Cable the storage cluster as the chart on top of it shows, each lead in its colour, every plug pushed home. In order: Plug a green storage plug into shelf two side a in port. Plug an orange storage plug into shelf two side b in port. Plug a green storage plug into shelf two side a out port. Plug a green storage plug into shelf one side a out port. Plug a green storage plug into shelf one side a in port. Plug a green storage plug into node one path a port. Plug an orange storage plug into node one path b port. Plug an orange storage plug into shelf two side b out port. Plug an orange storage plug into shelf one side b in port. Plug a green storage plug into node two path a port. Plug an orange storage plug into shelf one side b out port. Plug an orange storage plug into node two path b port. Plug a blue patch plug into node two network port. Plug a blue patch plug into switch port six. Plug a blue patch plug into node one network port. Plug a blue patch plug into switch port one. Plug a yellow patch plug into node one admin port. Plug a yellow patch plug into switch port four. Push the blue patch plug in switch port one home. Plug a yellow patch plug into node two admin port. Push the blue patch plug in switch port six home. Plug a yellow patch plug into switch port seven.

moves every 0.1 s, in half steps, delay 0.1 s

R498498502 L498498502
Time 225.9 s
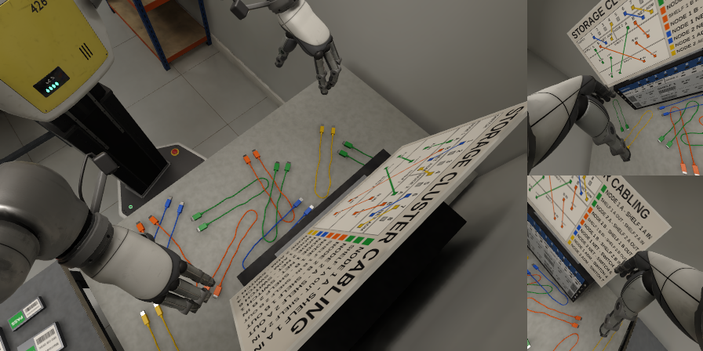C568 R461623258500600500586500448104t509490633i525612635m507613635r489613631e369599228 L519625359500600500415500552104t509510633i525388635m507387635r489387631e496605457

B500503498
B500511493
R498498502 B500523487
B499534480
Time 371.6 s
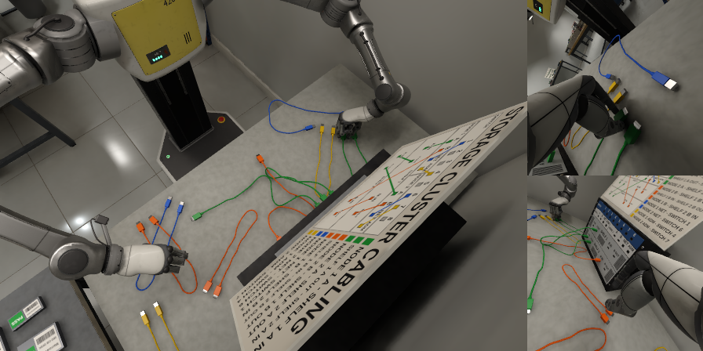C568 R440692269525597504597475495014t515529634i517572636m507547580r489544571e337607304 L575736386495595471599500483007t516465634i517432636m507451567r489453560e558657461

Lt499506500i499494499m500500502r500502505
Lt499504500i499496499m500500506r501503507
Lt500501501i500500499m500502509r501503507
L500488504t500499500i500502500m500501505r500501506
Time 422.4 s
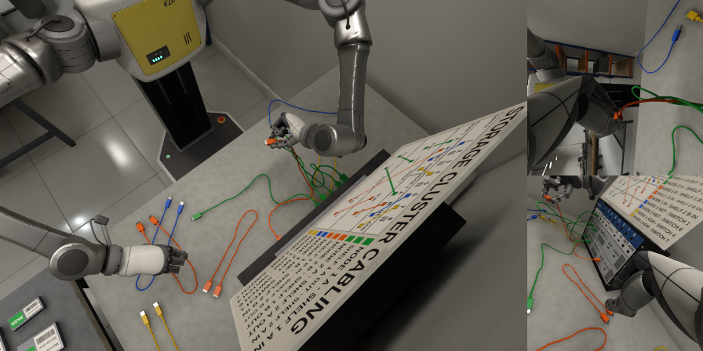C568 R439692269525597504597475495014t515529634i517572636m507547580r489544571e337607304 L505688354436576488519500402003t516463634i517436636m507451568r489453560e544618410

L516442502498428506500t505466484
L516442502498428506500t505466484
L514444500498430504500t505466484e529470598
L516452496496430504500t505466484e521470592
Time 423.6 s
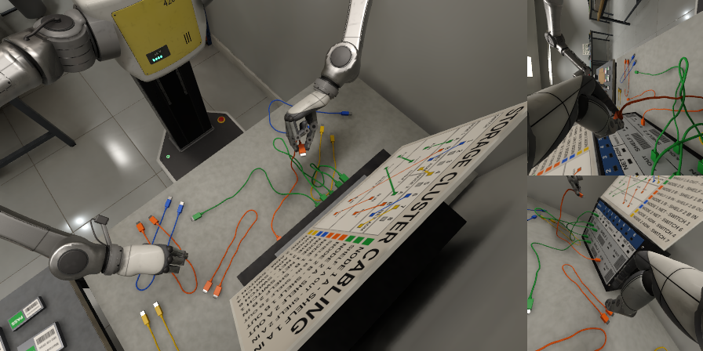C568 R439692269525597504597475495014t515529634i517572636m507547580r489544571e337607304 L525673339514571431598501520003t516463634i517436636m507451568r489453560e559607457

L545548449494432498500t505466484
L543540447496446498500t505466484
L545528445498466498500t505466484
L541518451498482498500t505466484
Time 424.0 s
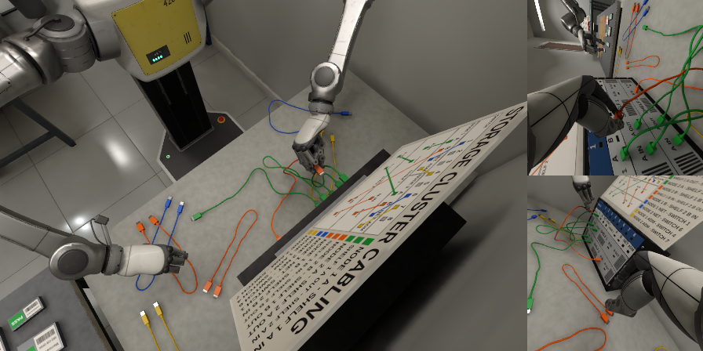C568 R439692269525597504597475495014t515529634i517572636m507547580r489544571e337607304 L536682327542569441580501559003t516463634i517436636m507451568r489453560e559610448

L533510464t505466484
L520504480t505466484i507534483
Lt505471487i506530486
Lt503479492i504522491m500500499r499500499
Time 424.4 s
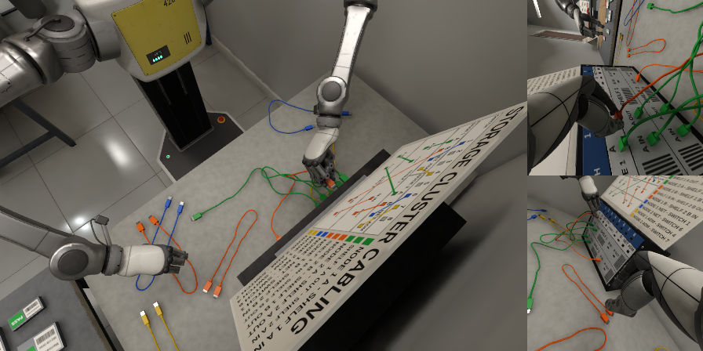C568 R440692269525597504597475495014t515529634i517572636m507547580r489544571e337607304 L542685320545569443577501563003t516463634i517436636m507451568r489453560e558613441

Lt503484494i503516494
hold
hold
Lt503484495r500500501
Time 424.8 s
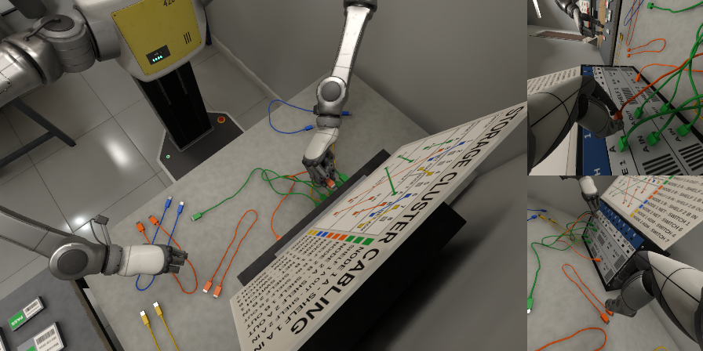C568 R439692269525597504597475495014t515529634i517572636m507547580r489544571e337607304 L542685320546568443577501563004t516463634i517435636m507451567r488453559e558614441

hold
L502498502500500502500
L506498498502498506500
L508498496504498508500
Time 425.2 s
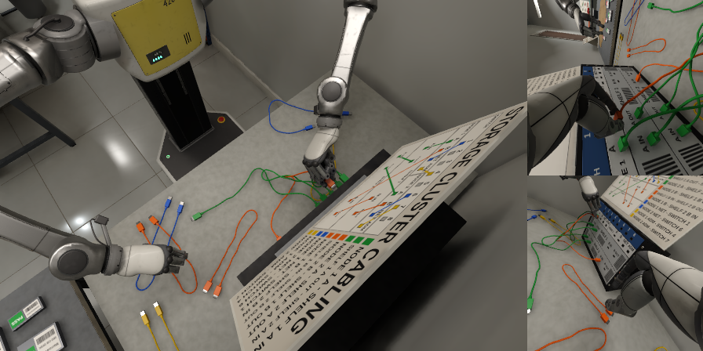C568 R439692269525597504597475495014t515529634i517572636m507547580r489544571e337607304 L542685320545569443577502564004t516464634i517435636m507451567r488453560e558614441

L510498496504500506500
L508498494502500504500
L508496492
L508498494
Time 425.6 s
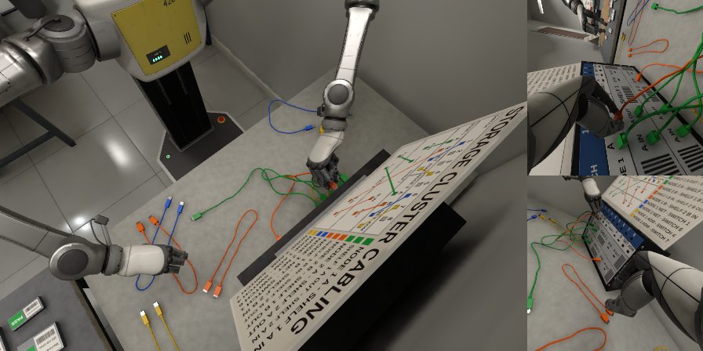C568 R439692269525597504597475495014t515529634i517572636m507547580r489544571e337607304 L544685318542572445577504564004t516464634i517435636m507451567r488453560e557613439

L508498494
Lt504481494i503519493m500500501
L506498498t504477492i503523491
Lt504474490i504526489
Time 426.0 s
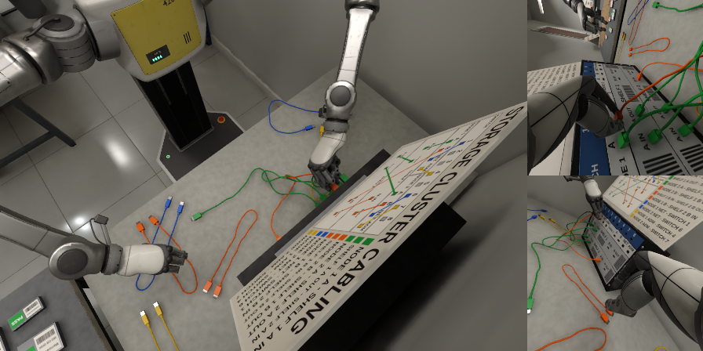C568 R439692269525597504597475495014t515529634i517572636m507547580r489544571e337607304 L545685317542572445577504564004t516463634i518435636m507451567r488453560e557614438

Lt505471488i506529487
Lt505467485i506533484
Lt506466484i507534483
L508500498t506466484
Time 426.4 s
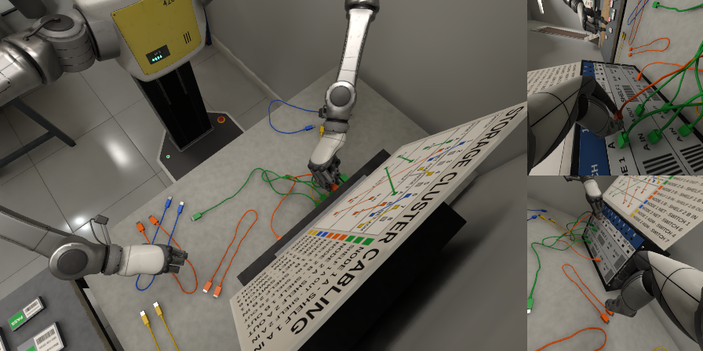C568 R439692269525597504597475495014t515529634i517572636m507547580r489544571e337607304 L545685317542572445577504564003t516463634i517435636m507451568r488453560e557614438

L510500494t505467485
L514500492t506467485
L516500490t506467485
L516500490t506467485
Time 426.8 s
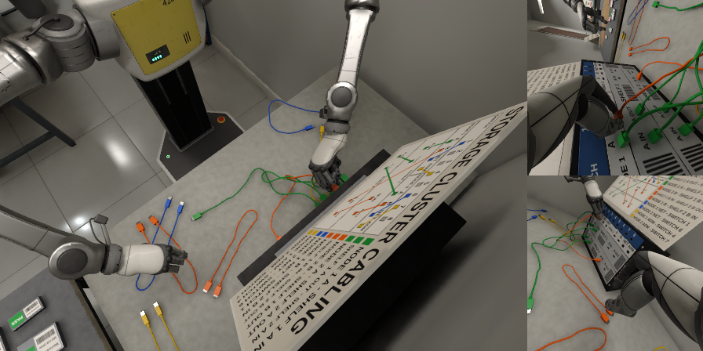C568 R439692269525597504597475495014t515529634i517572636m507547580r489544571e337607304 L545685316542573445577504564003t516462634i517435636m507451568r488453560e557614438

Lt504468485i507536482
Lt504468485
Lt504468485
Lt504468485
L512502490t504468485
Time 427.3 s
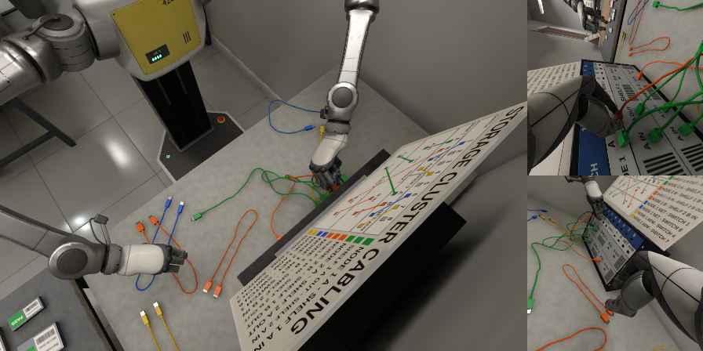C568 R439692269525597504597475495014t515529634i517572636m507547580r489544571e337607304 L546685316542573445577504564003t516462633i517435636m507451568r488453560e557614437

Lt504468485
L512498490t504467485
L512496496t504467485
L514498498t504467485
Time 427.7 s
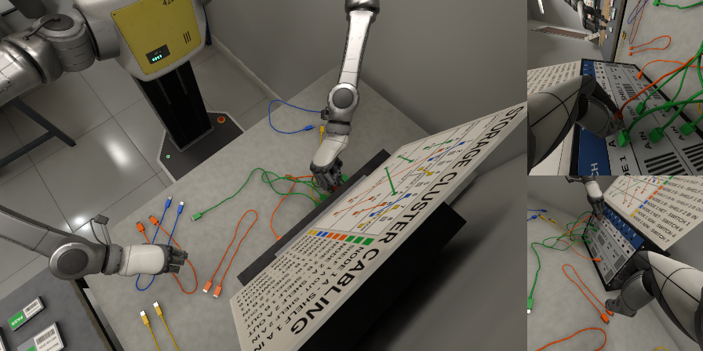C568 R439692269525597504597475495014t515529634i517572636m507547580r489544571e337607304 L546685315542573445577504564003t516463633i517436636m507451568r488453560e557614437

L514502500t504467485
L514506498t504467485
L512508496t504467485
L510506494t504467485
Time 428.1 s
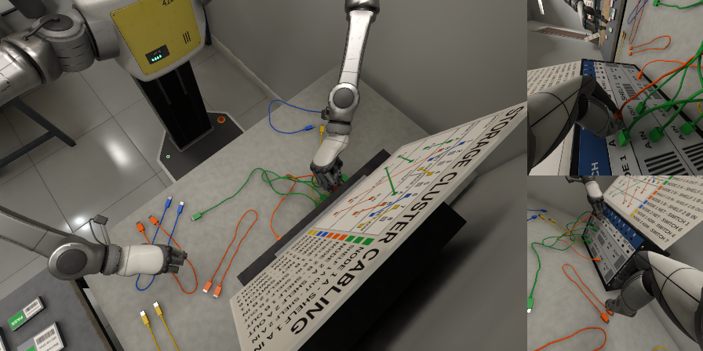C568 R439692269526597504597475495014t515529634i517572636m507547580r489544571e337607304 L546685316542572445577504564003t516463633i517435636m507451568r488453560e557615437

L508504490t504467485
L510500492t504467485
L512498496t504467485
L514500496t504467485
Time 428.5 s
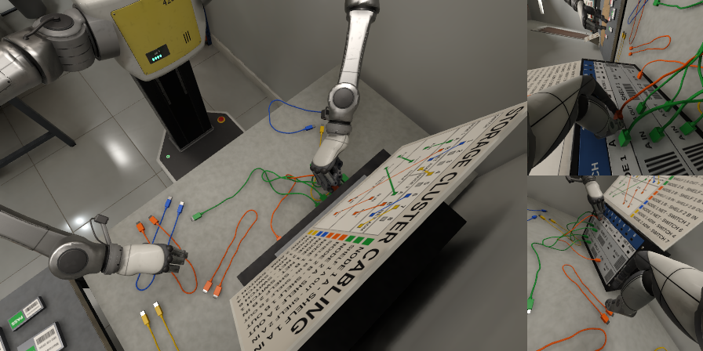C568 R439692269525597504597475495014t515529634i517572636m507547580r489544571e337607304 L546685315542573445577504564003t516463633i517436636m507451568r488453560e557614437

L512502496t504467485
L512504496t504467485
Lt504467485
Lt504467485
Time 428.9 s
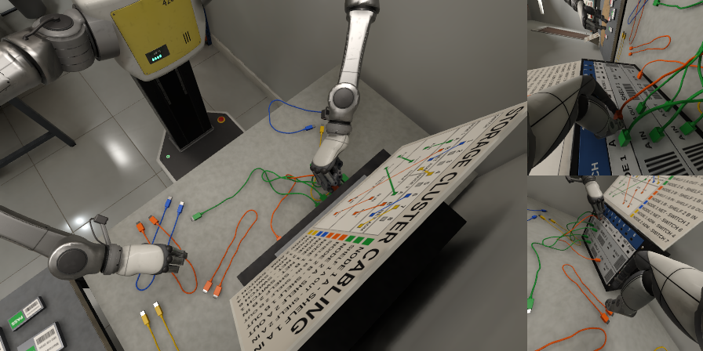C568 R439692269525597504597475495014t515529634i517572636m507547580r489544571e337607304 L546685315542572445577504564003t516463633i517436636m507451568r488453560e557614437

Lt504467485
Lt504467485
L514504492t504467485
L516506490t504467485
L516506490t504467485
Lt504467485
Lt504467485
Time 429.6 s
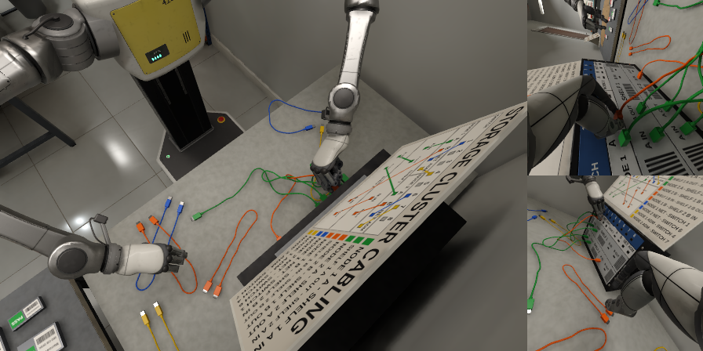C568 R439691269525597504597475495014t515529634i517572636m507547580r489544571e337607304 L546685315542573445577504564003t516463633i517436636m507451568r488453560e557615436

Lt504467485
Lt504467485
L510504496t504467485
L500500504t504467485
L498500506t504467485
Lt504467485
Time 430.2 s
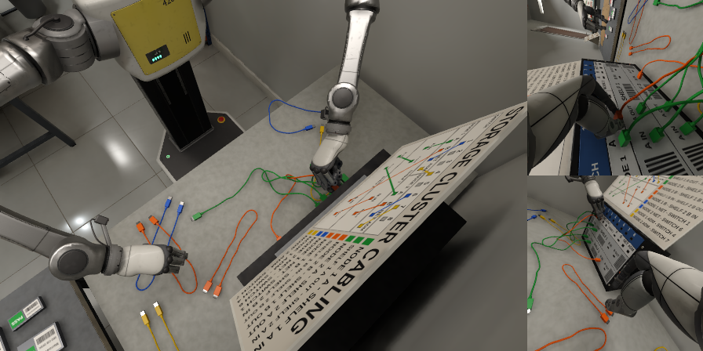C568 R440692269525597504597475495014t515529634i517572636m507547580r489544571e337607304 L546685316542572445577504564003t516463634i517436636m507451568r488453560e557614437

Lt504467485i507535482
Lt504467485
Lt503472489i505529487
Lt501487496i502514495
Lt500500499i500500501
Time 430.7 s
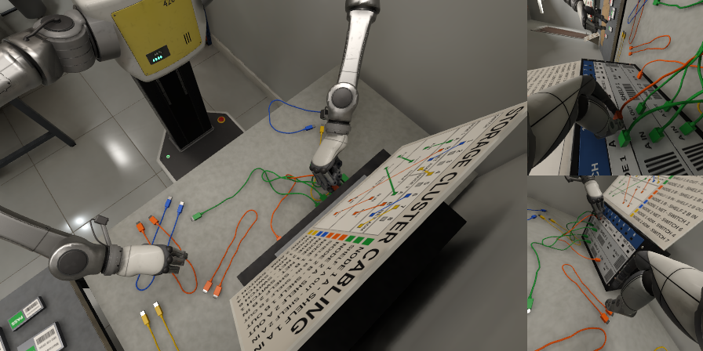C568 R439692269525597504597475495014t515529634i517572636m507547580r489544571e337607304 L546685316542572445577504564003t516463634i517436636m507451568r488453560e557614438

Lt500501500i500499500
hold
L500498502i500500499
Lt500501500i500499499
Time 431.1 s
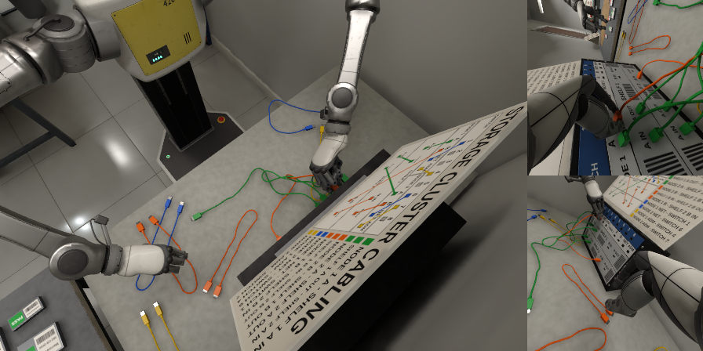C568 R439692269525597504597475495014t515529634i517572636m507547580r489544571e337607304 L546685316542572445577504564007t516465634i517433636m507451568r488453560e557614438

Lt499504499i499496499
Lt499505499
hold
Lt499505500i500500501
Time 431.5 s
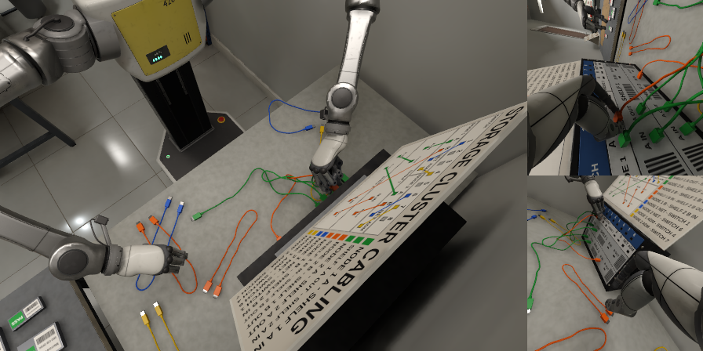C568 R439692269525597504597475495014t515529634i517572636m507547580r489544571e337607304 L546685316542572445577504564010t516467633i516430635m507451568r488453560e557614437

R504506506492506502500 L494490514
R508520510484512506500 L484480526t499505501i500501500
R510538516472520512500 L479468540500498502500
R514554520460528519500 L477460552502496504500t500499501m500500502r500502504
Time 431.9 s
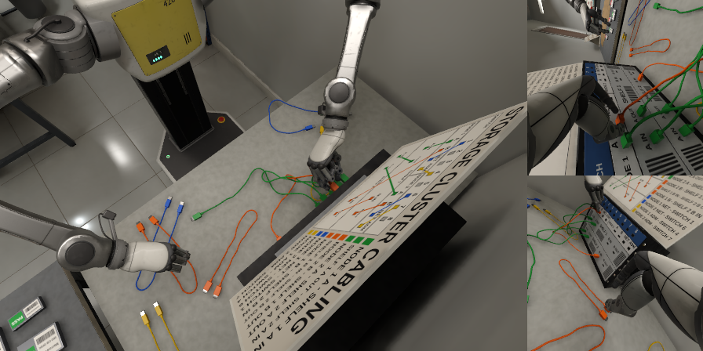C568 R440695269522597495597477491014t515529634i517572636m507547580r489544571e336608304 L544682319543572445576504564014t515471633i516430636m507451568r488453560e557612439

R520568520452534525500 L497460566508488514500t500497501m500500505r500501505
R528574518446536529500e585550459 L525466580514478524500m500501505r501501506
R548570495450532531500 L551482593518470534500m499501508r501501506
R570560465456528529500 L567498603519464540500r501501505
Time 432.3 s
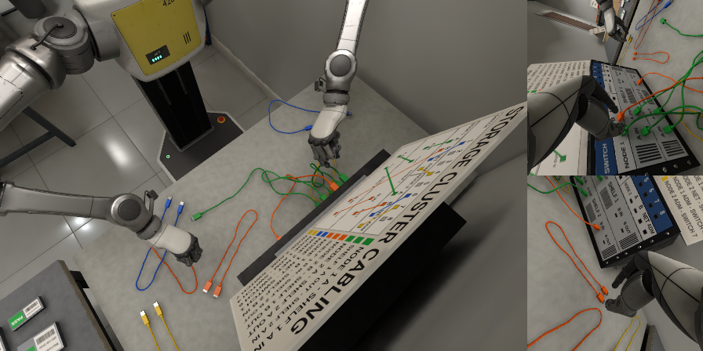C568 R444710271498591459596490473014t515529634i517572636m507547580r489544571e343618299 L545675334539581456567508573012t515469634i516430635m507452572r489455566e556599450

R577550447464522527500 L572518605517464542500m499500505r500502504
R577540441472516520500e644540486 L567536603515466544500m500500503
R561526449480510514500 L565544603511468542500
R543516463486506510500 L563548603507468542500m500500502r500500501
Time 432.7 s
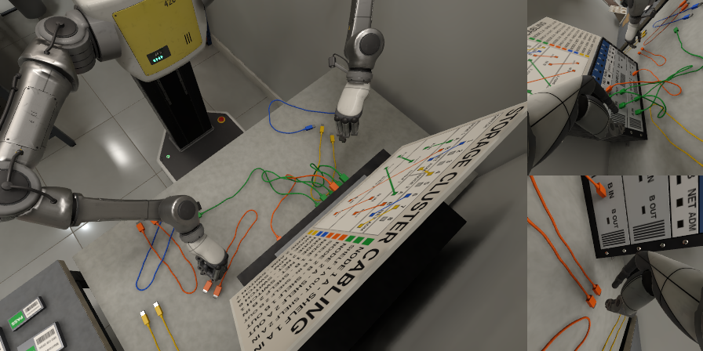C568 R459720258476578442592499460014t515529634i517572636m507547580r489544571e374627293 L559681357520594473542516589011t515469634i516430635m507453579r489457571e555594466

R522506482492504506500 L557544597503470540500
R508502494 L553538587500474534500
L541526567500482526500
L529514546500488518500
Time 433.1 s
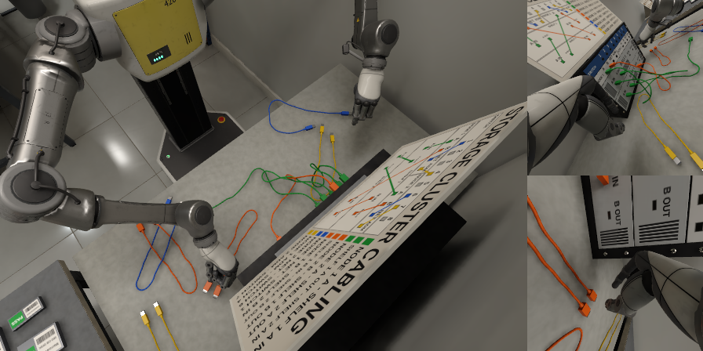C568 R463722254471574439591500458014t515529634i517572636m507547580r489544571e383630293 L571690377498597476517524596011t515469634i516430635m507453580r489457571e556601482

L514506524500492510500e502514512
L504502510
hold
hold
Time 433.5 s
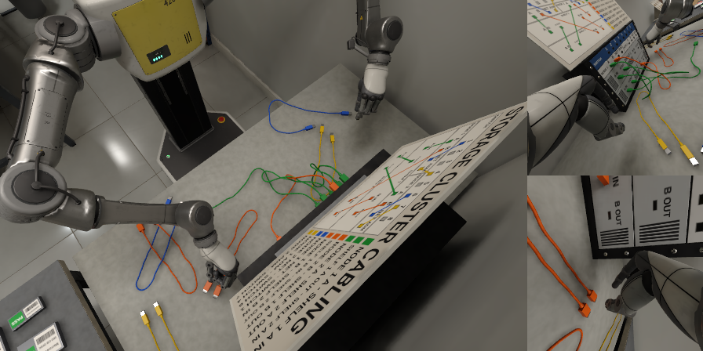C568 R464722254471574439591500458014t515529634i517572636m507547580r489544571e384630293 L574692382493597476511525596011t515469634i516430635m507453580r489457571e556604487

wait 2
L496498500
R496498498 L496498498
L496498498
hold
